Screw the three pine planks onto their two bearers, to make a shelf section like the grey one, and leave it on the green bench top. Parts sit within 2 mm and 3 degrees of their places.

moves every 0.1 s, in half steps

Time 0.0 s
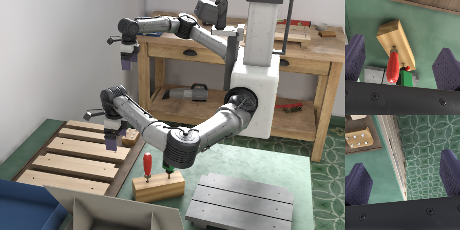C530 R454696712500600500523500597094e519662760 L453713576500600500523500597094e511679519

hold
R500498500 L500498500
R500492500e500492500 L500492500e500492500
R500482500e500482500 L500482500e500482500
R500472500e500472500 L500472500e500472500
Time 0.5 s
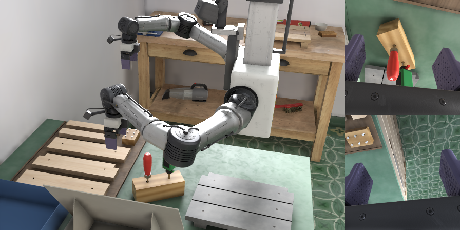C530 R454694712500600500523500597094e519660760 L453711576500600500523500597094e511678519

R500466500e500466500 L500466500e500466500
R500458500e500460500 L500460500e500460500
R500452500e499456498 L500452500e500456500
R499452498e499456498 L500450500e498456501
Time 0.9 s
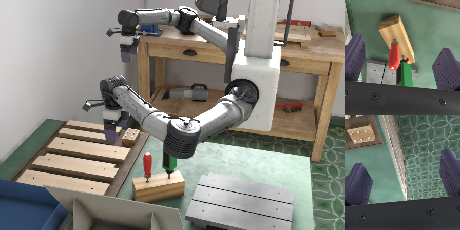C530 R454685712500600500523500597094e519652760 L453702576500600500523500597094e511669519

R499452498e499454498 L500450500e498456501
R500452500e500454500 L500454500e500454500
R501454502e500454500 L500456500e500454500
R500458500e500456500 L500458500e500456500
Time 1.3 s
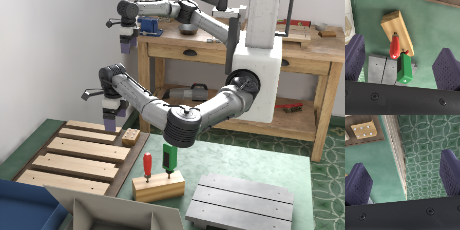C530 R454674712500600500523500597094e519642760 L453691576500600500523500597094e511659519

R500458500e500456500 L500458500e500458500
R500456500e500456500 L500458500e500456500
R500456500e500456500 L500456500e500456500
R500458500e500458500 L500458500e500456500
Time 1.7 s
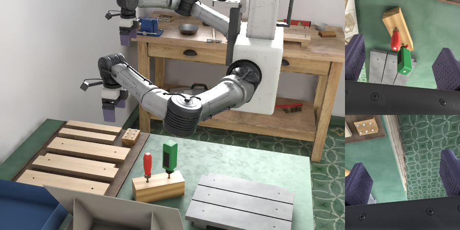C530 R454665712500600500523500597094e519632760 L453682576500600500523500597094e511650519

R500458500e500458500 L500458500e500458500
R500458500e500458500 L500458500e500458500
R500458500e500458500 L500456500e500458500
R500460500e500460500 L500460500e500460500
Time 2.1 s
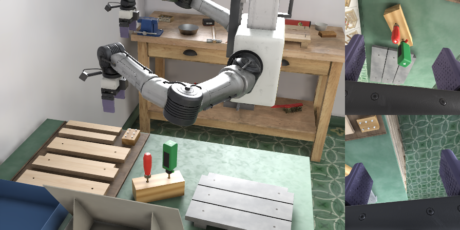C530 R454656712500600500523500597094e519623760 L453673576500600500523500597094e511641519

R500462500e500460500 L500462500e500460500
R500460500e500460500 L500460500e500460500
R500460500e500460500 L500460500e500460500
R500460500e500460500 L500460500e500460500
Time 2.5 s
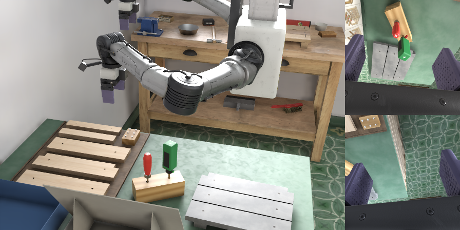C530 R453647712500600500523500597094e519615760 L453664576500600500523500597094e511632519

R500460500e500460500 L500460500e500460500
R500460500e500460500 L500460500e500460500
R500460500e500460500 L500460500e500460500
R500460500e500460500 L500460500e500460500
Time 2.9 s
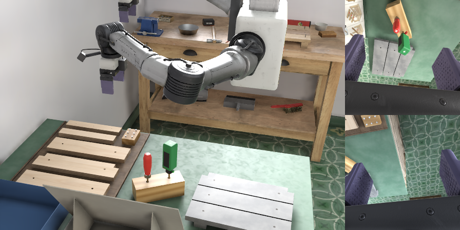C530 R454638712500600500523500597094e519606760 L453655576500600500523500597094e511623519

R500462500e500460500 L500462500e500460500
R500460500e500460500 L500460500e500460500
R500460500e500460500 L500460500e500460500
R500464500e500462500 L500464500e500462500
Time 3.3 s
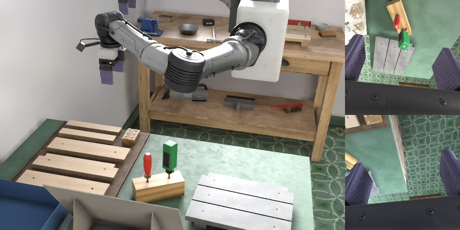C530 R454630712500600500523500597094e519597760 L453647576500600500523500597094e511614519

R500472500e499466503 L500472500e500466500
R500480500e499474503 L500480500e500472500
R500488500 L500488500e500484500
L500496500
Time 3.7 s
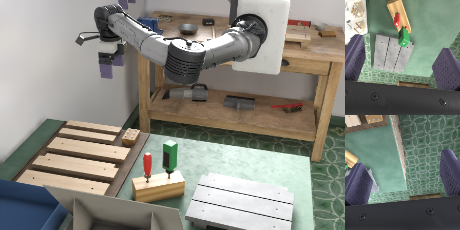C530 R453625712500600500523500597094e518592760 L453642576500600500523500597094e511609519

hold
hold
hold
hold
B500501502
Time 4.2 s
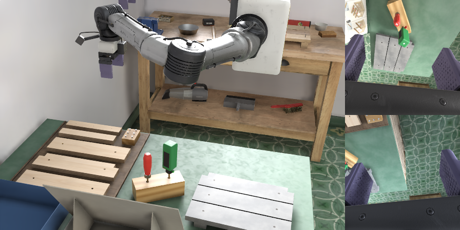C530 R454625712500600500523500597094e519592760 L453642576500600500523500597094e511609519

B500505509
B500512519
B500519530
B501526540
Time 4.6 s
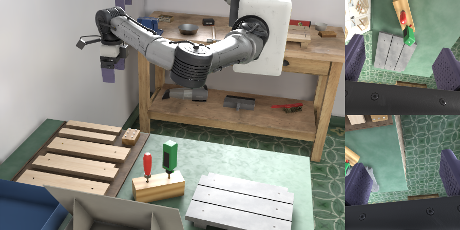C530 R449625701500600500518500598094e512592752 L456642565500600500517500598094e517609511

B502532549
B504538558
B506543565
B508547571
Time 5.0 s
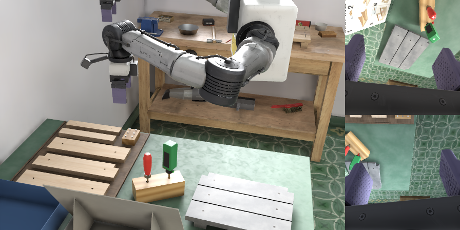C530 R438625661500600500501500600094e491592722 L468642528500600500501500600094e537609486

B511549575
B515550578
B518551579
B521550579
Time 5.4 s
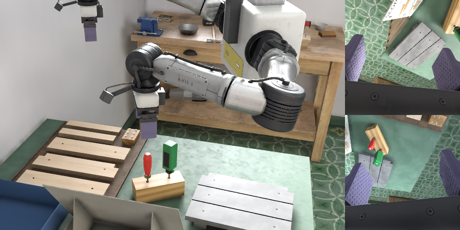C530 R430625605500600500478500597094e467592676 L489642482500600500478500597094e566609456

B524547578
B525544575
B525539570
B525534565
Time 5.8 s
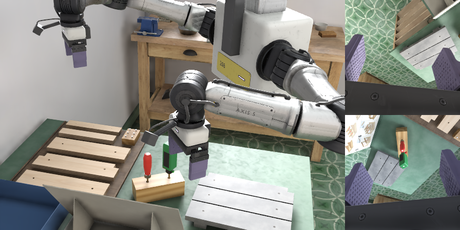C530 R429625556500600500459500591094e450592628 L512642447500600500459500591094e595609436

B524529558
B521523549
B518518540
B514513530
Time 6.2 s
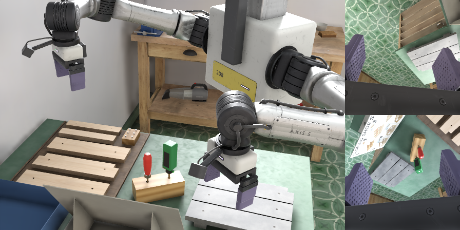C530 R433625514500600500443500582094e441592594 L534642422500600500443500582094e615609427

B509508520
B504503509
hold
hold
